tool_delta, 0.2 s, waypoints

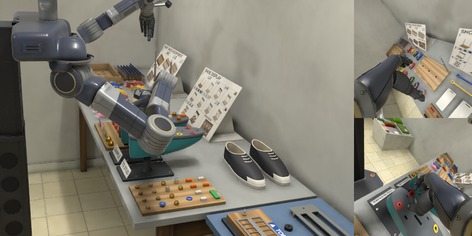R -114 578 1511, -2 100 3, -70 -4 71, 8, tips 17 30 107, 18 62 108, 7 43 68, -10 41 60, -22 40 55. L -115 325 2090, 0 100 0, -1 0 -100, 96, tips 15 12 123, 21 -106 124, 4 -106 125, -13 -107 122, -28 -104 102. Base. Camera 753, 2 33 94, 100 -6 0

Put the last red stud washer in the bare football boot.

R500499506500500500492t501503498i501496498m500500500r500500500l500500501 L500500500500500500500 B500500500
